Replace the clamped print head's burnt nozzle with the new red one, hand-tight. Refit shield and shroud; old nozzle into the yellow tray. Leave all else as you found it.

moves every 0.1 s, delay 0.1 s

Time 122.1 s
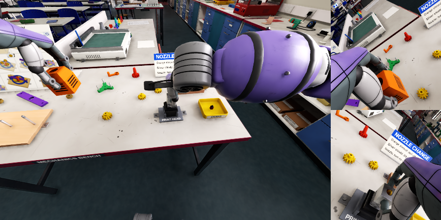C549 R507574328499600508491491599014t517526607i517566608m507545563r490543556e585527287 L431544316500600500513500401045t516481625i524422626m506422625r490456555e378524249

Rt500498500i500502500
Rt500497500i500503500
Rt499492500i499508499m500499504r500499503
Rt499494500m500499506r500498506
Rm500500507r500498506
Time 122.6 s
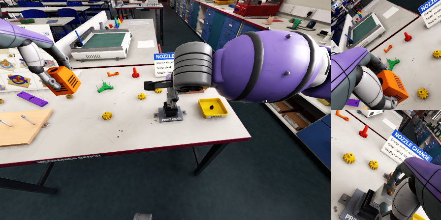C549 R507574328499600509491491599024t517519607i517573608m507544565r490542558e585527287 L431544316500600500513500401045t516481625i524422626m506422625r490456555e378524249

Ri499502500m500500506r500499505
Rm499500505r500500504
hold
Rm500500502
hold
R500493500 L506500501500500503500
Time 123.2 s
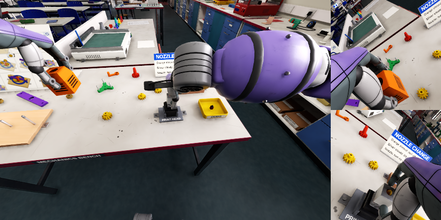C549 R507574328499600509491491599027t516518607i516576608m506544573r490541566e585527287 L431544316500600500513500401045t516481625i524422626m506422625r490456555e378524249

R500482500 L517501502499500508500
R506474499t499495504i499505504 L530503504499500508500
R517472495t499490511i499511513 L542504506
R529471491t499488515i499512516 L549504507500500501500e528483545
R539475489t500491512 L553505507
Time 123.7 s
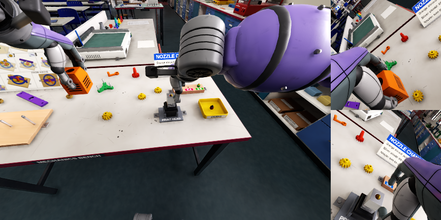C549 R510565327499600509491491599035t516513612i515582614m506544574r490541566e588521285 L443545318491600499513500401045t516481625i524422626m506422625r490456555e384520264

R544480487500499500500t502495507i500503505 L554505507
R545482487t501499502 L554506508
R546484486t500499501 L553507508500501500500
R546486486499499500500 L552507507e545485531
R546486486t499499500 L552508507e548480525
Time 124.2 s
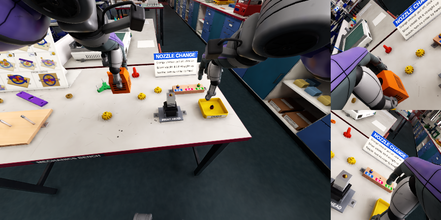C549 R533553320499600509490491599048t516504624i515591626m506544574r490541566e608518267 L471548322491600499512500401045t516481625i524422626m506422625r490456555e405513288

R548486486500499500500 L553508507e551485523
R547488486 L552510507
R544489487500499500500 L549512507
R536491489 L540514506
R526494493499499499500 L526514504
